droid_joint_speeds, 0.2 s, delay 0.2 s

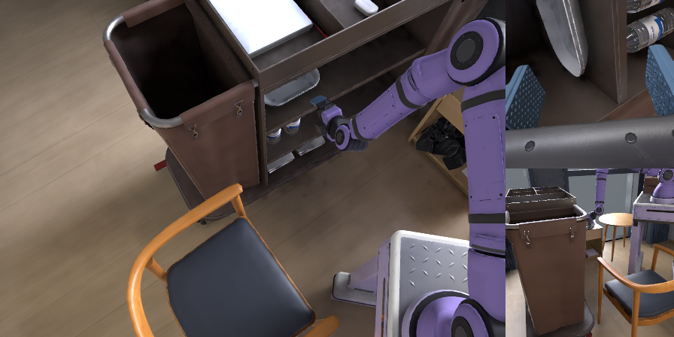R joints 84 69 23 110 -4 -49 -120, 539 -669 792, 46 -69 -56, -38 42 -82, 94. Camera 589 -35 1792, 12 -38 -92, -98 -18 -5

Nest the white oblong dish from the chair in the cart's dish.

done
